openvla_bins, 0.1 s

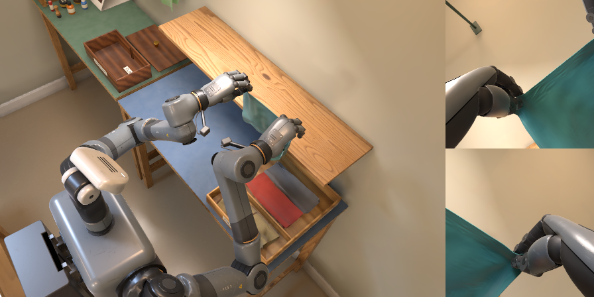R 192 -54 1074, 56 -4 83, 52 -76 -39, 0, tips 17 41 124, 24 51 125, 6 50 125, -13 47 121. L 59 -168 1168, 61 0 79, -55 72 42, 0, tips 17 -61 118, 26 -70 124, 6 -70 124, -14 -66 121. Base. Camera 2259, 5 -57 -82

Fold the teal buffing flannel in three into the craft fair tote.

129 136 126 126 126 129 0 128 128 128 128 128 128 128 128 128 128 128 128 129 136 125 127 126 129 0 128 128 128 128 128 128 128 128 128 128 128 128 128 128 128
